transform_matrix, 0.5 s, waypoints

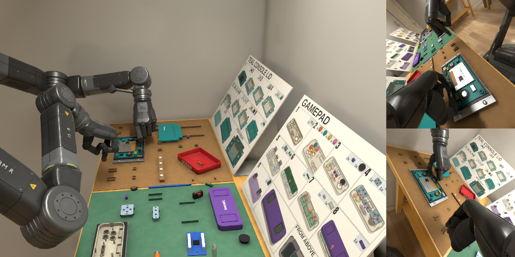R 356 12 65, 0 0 -100, 98 22 0, 0, tips 21 44 80, 17 47 124, 6 43 74, -10 40 66, -22 38 60. L 503 191 10, 0 0 -100, 21 98 0, 8, tips 18 -31 107, 18 -62 108, 6 -45 62, -10 -43 56, -22 -41 51. Base. Camera 279 -889 538, 33 85 -41, 93 -36 -1
right matrix: -0.217 0.976 -0.002 0.356 0.976 0.217 0.000 0.012 0.000 -0.002 -1.000 0.065; gripper: 0.000; thumb: 0.021 0.044 0.080; index: 0.017 0.047 0.124; middle: 0.006 0.043 0.074; ring: -0.010 0.040 0.066; little: -0.022 0.038 0.060
left matrix: -0.978 0.210 0.003 0.503 0.210 0.978 0.002 0.191 -0.002 0.003 -1.000 0.010; gripper: 0.008; thumb: 0.018 -0.031 0.107; index: 0.018 -0.062 0.108; middle: 0.006 -0.045 0.062; ring: -0.010 -0.043 0.056; little: -0.022 -0.041 0.051
base: 0.000 0.000 0.000

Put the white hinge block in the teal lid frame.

right matrix: -0.217 0.976 -0.001 0.356 0.976 0.217 0.000 0.012 0.000 -0.001 -1.000 0.065; thumb: 0.022 0.044 0.081; index: 0.018 0.047 0.124; middle: 0.007 0.043 0.074
left matrix: -0.976 0.218 -0.004 0.503 0.218 0.976 0.002 0.191 0.005 0.001 -1.000 0.009; gripper: 0.011; thumb: 0.018 -0.029 0.107; index: 0.018 -0.063 0.108; middle: 0.006 -0.044 0.063; ring: -0.010 -0.044 0.055; little: -0.021 -0.041 0.051
